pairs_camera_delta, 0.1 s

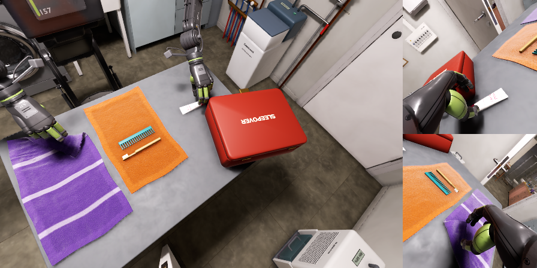R -472 -13 643, -16 44 89, 75 64 -18, 40, tips 15 19 124, 24 75 125, 7 74 125, -10 40 66, -21 39 60. L -13 -154 838, -4 66 75, -47 -68 57, 42, tips 15 -18 124, 24 -75 125, 6 -75 126, -10 -41 66, -22 -39 60. Base. Camera 737, 16 -44 -88

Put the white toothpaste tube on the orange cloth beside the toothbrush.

R: position x=+0 y=+0 z=+0 rotation rx=+0.0 ry=+0.0 rz=+0.0 grip=+1 thumb thumb_x=+0 thumb_y=+0 thumb_z=+0 middle middle_x=+0 middle_y=+0 middle_z=+0 little little_x=+1 little_y=+0 little_z=+0 | L: position x=+0 y=+3 z=+6 rotation rx=-0.2 ry=+0.0 rz=-0.3 grip=-1 thumb thumb_x=+0 thumb_y=+0 thumb_z=+0 index index_x=+0 index_y=+0 index_z=+0 middle middle_x=+0 middle_y=+0 middle_z=+0 ring ring_x=+0 ring_y=+0 ring_z=-1 little little_x=+0 little_y=+0 little_z=+0 | base forward=+0 left=+0 turn_left=+0.0
